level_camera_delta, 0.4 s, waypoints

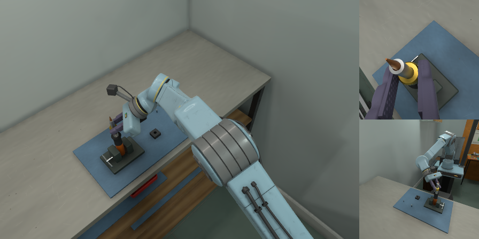R -210 650 516, -81 57 -13, -16 0 99, 24. Base. Camera 825, -1 78 63, 100 2 0

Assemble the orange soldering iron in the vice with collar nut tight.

R500518500501501499477 B500500500
